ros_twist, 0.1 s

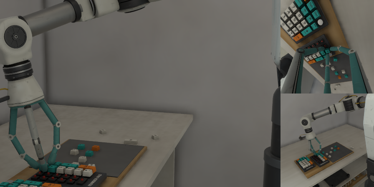R 541 3 47, -19 -9 -98, 45 -89 0, 23, tips 0 -18 199, 15 9 199, -15 10 199. Base. Camera 138 891 399, 20 -96 -20, -98 -20 1

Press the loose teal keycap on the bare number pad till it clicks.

twist: {linear: {x: -0.001, y: 0.004, z: 0.067}, angular: {x: 0.00, y: 0.00, z: 0.00}}
gripper: {position: 0.025}
thumb: {thumb_x: 0.000, thumb_y: 0.000, thumb_z: 0.000}
index: {index_x: 0.000, index_y: 0.000, index_z: 0.000}
middle: {middle_x: 0.000, middle_y: 0.000, middle_z: 0.000}
cmd_vel: {linear: {x: 0.000, y: 0.000}, angular: {z: 0.00}}
